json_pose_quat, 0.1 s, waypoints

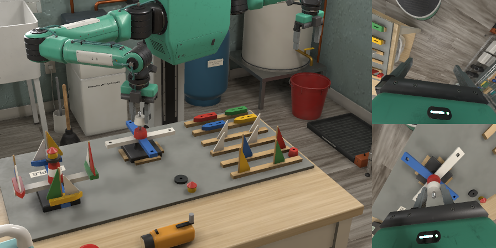R 419 -481 984, 0 0 -100, 80 60 0, 36. L 471 261 1094, 0 1 -100, 0 100 1, 110. Base. Camera 1748 -1350 1833, -68 55 -48, 62 78 1
{"right": {"position": [0.419, -0.481, 0.984], "rotation": [0.001, -0.448, -0.894, 0.001], "gripper": 0.036}, "left": {"position": [0.471, 0.261, 1.094], "rotation": [0.002, 0.000, -1.000, -0.003], "gripper": 0.110}, "base": [0.000, 0.000, 0.000]}

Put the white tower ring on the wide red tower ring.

{"right": {"position": [0.420, -0.482, 0.962], "rotation": [0.000, -0.448, -0.894, -0.002], "gripper": 0.026}, "left": {"rotation": [0.000, 0.000, -1.000, -0.001]}, "base": [0.000, 0.000, -0.001]}
